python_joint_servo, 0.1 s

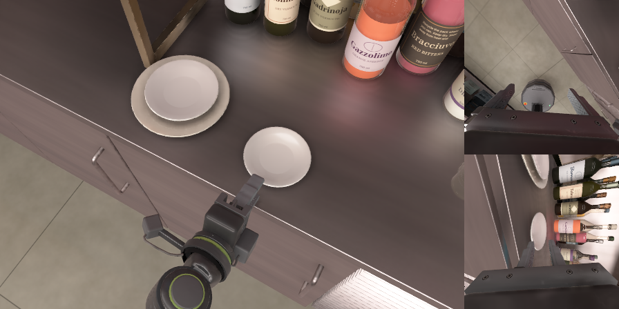R joints -12 18 99 -45 -47 -16, 454 -491 58, 66 -65 -37, 26 -26 93, 29. L joints 59 -14 57 -1 -113 23, 624 -2 214, 0 0 -100, 0 -100 0, 110. Torso joints 900. Camera 245 -419 628, 44 -9 -89, -27 -96 -3
right.servo_j([-0.205, 0.323, 1.721, -0.787, -0.818, -0.286])
right.gripper.move(0.029)
left.servo_j([1.023, -0.241, 1.002, -0.022, -1.975, 0.406])
left.gripper.move(0.110)
torso.move(0.900)

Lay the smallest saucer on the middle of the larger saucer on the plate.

right.servo_j([-0.201, 0.322, 1.708, -0.796, -0.812, -0.274])
left.servo_j([1.021, -0.242, 1.006, -0.023, -1.978, 0.406])
